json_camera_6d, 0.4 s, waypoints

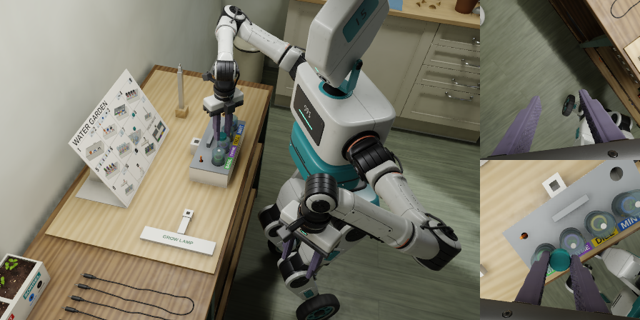R -63 -90 1436, -7 70 71, 81 -37 45, 32. L 139 244 977, -6 70 71, -74 -52 44, 60. Base. Camera 1148, 6 -70 -71
{"right": {"position": [-0.063, -0.090, 1.436], "rotation": [-0.579, -0.605, 0.547, 0.813, -0.373, 0.448], "gripper": 0.032}, "left": {"position": [0.139, 0.244, 0.977], "rotation": [-0.673, 0.497, -0.548, -0.737, -0.515, 0.437], "gripper": 0.060}, "base": [0.000, 0.000, 0.000]}

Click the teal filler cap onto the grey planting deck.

{"right": {"position": [-0.077, -0.170, 1.521], "rotation": [-0.680, -0.554, 0.481, 0.730, -0.453, 0.512], "gripper": 0.024}, "left": {"position": [0.139, 0.243, 0.977], "rotation": [-0.673, 0.496, -0.549, -0.737, -0.514, 0.438], "gripper": 0.060}, "base": [0.000, 0.000, 0.000]}
